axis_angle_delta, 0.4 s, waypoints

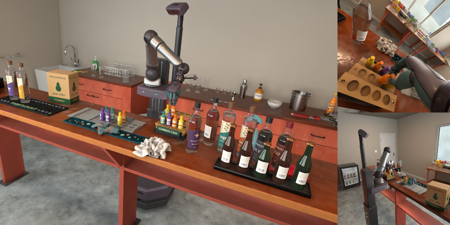R 452 347 191, 0 0 -100, 99 -14 0, 9, tips 16 35 125, 24 58 125, 7 60 126, -10 42 57, -22 42 52. Base. Camera 1826 819 674, -88 -32 -35, -37 92 9

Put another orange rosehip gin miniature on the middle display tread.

position: 0.0 -0.1 -1.2; rotation: -0.67 0.31 0.67 0.2; gripper: 0.0; thumb: 0.0 1.0 -0.3; index: -0.2 -0.4 -0.2; middle: 0.0 -0.7 -0.3; ring: 0.0 0.0 0.0; little: 0.1 -0.1 0.1
base: 0.0 0.1 0.0
